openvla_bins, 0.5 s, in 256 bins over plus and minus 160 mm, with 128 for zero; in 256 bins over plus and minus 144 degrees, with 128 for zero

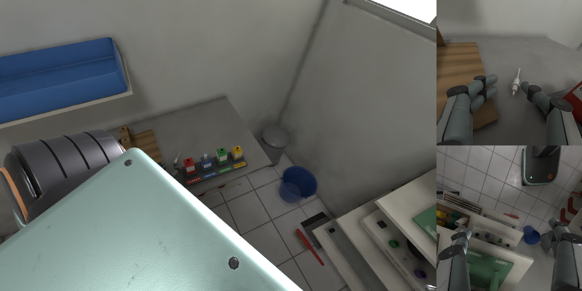R 517 358 368, 0 57 82, -77 -53 37, 126, tips 0 -75 146, 12 74 147, -12 74 147. L -250 99 939, 3 -54 84, 100 -4 -6, 38, tips 0 28 146, 12 -27 146, -12 -27 146. Base. Head 40 55. Camera 875, 0 -57 -82

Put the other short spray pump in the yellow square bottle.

128 128 128 128 128 128 255 128 128 128 128 128 128 128 128 128 135 139 133 126 122 151 76 128 128 128 128 128 128 128 128 128 128 128 128 128 128
